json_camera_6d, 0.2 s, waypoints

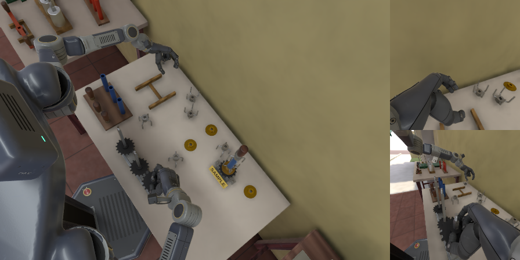R -154 182 1003, -64 23 74, 10 -92 37, 13, tips 18 27 107, 17 65 108, 6 46 63, -10 42 56, -22 42 51. L -117 -280 1272, 24 76 60, -82 49 -29, 51, tips 15 -14 125, 24 -79 125, 6 -80 126, -10 -40 66, -22 -39 59. Base. Camera 1946, 10 -38 -92
{"right": {"position": [-0.154, 0.182, 1.003], "rotation": [-0.766, -0.311, -0.563, 0.100, -0.923, 0.372], "gripper": 0.013, "thumb": [0.018, 0.027, 0.107], "index": [0.017, 0.065, 0.108], "middle": [0.006, 0.046, 0.063], "ring": [-0.010, 0.042, 0.056], "little": [-0.022, 0.042, 0.051]}, "left": {"position": [-0.117, -0.280, 1.272], "rotation": [0.518, 0.423, -0.743, -0.821, 0.489, -0.294], "gripper": 0.051, "thumb": [0.015, -0.014, 0.125], "index": [0.024, -0.079, 0.125], "middle": [0.006, -0.080, 0.126], "ring": [-0.010, -0.040, 0.066], "little": [-0.022, -0.039, 0.059]}, "base": [0.000, 0.000, 0.000]}

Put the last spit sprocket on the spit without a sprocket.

{"right": {"position": [-0.163, 0.216, 1.083], "rotation": [-0.769, -0.352, -0.534, 0.143, -0.908, 0.394], "gripper": 0.000, "thumb": [0.018, 0.034, 0.103], "index": [0.019, 0.056, 0.104], "middle": [0.006, 0.044, 0.064], "ring": [-0.010, 0.043, 0.056], "little": [-0.021, 0.040, 0.052]}, "left": {"position": [-0.117, -0.279, 1.271], "rotation": [0.521, 0.423, -0.742, -0.821, 0.488, -0.298], "gripper": 0.050, "thumb": [0.015, -0.014, 0.125], "index": [0.024, -0.079, 0.125], "middle": [0.006, -0.079, 0.126], "ring": [-0.010, -0.041, 0.066], "little": [-0.021, -0.039, 0.059]}, "base": [0.000, 0.000, 0.000]}
